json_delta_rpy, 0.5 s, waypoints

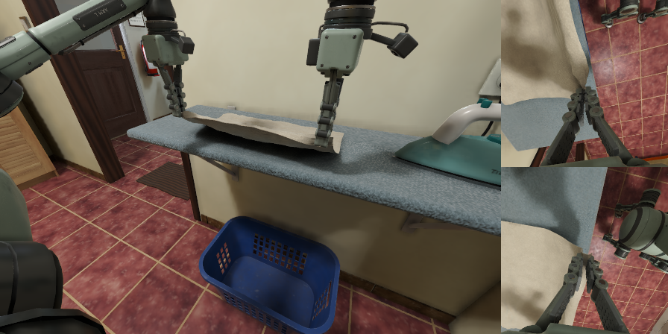R 506 128 946, 0 0 -100, -99 -10 0, 6. L 472 496 945, 1 0 -100, -99 -10 -1, 2. Camera 142 50 1091, 71 47 -53, 55 -83 0

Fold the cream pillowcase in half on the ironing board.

{"right": {"position": {"x": -22.2, "y": -17.2, "z": 50.0}, "rotation": {"roll": -0.2, "pitch": 0.3, "yaw": 1.4}}, "left": {"position": {"x": -33.8, "y": -17.7, "z": 50.0}, "rotation": {"roll": 0.2, "pitch": 0.3, "yaw": 1.6}, "grip": 0.04}}
